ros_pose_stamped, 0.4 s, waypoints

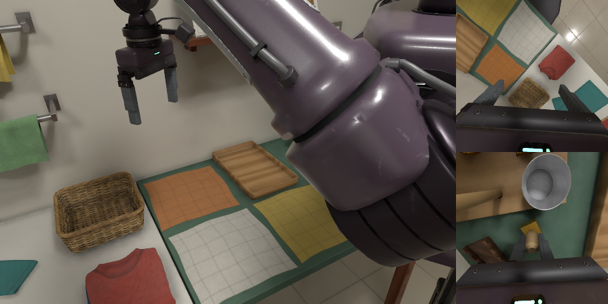R 343 -626 54, 10 -8 -99, 65 76 0, 24. L 512 -17 406, 0 0 -100, 0 100 0, 110. Base. Camera 102 451 648, 40 -76 -51, -89 -45 -4
right_pose: {position: {x: 0.3427, y: -0.6259, z: 0.0542}, orientation: {x: 0.345, y: 0.936, z: -0.022, w: 0.062}}
right_gripper: {position: 0.0238}
left_pose: {position: {x: 0.5122, y: -0.0174, z: 0.4058}, orientation: {x: -0.001, y: -1.000, z: -0.001, w: 0.000}}
left_gripper: {position: 0.1100}
base: {forward: 0.0000, left: 0.0000, turn_left: 0.000}

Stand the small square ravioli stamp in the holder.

right_pose: {position: {x: 0.3363, y: -0.6325, z: 0.0865}, orientation: {x: 0.345, y: 0.936, z: -0.022, w: 0.063}}
right_gripper: {position: 0.0000}
left_pose: {position: {x: 0.5122, y: -0.0171, z: 0.4058}, orientation: {x: 0.000, y: -1.000, z: 0.000, w: 0.000}}
base: {forward: -0.0001, left: 0.0000, turn_left: 0.000}
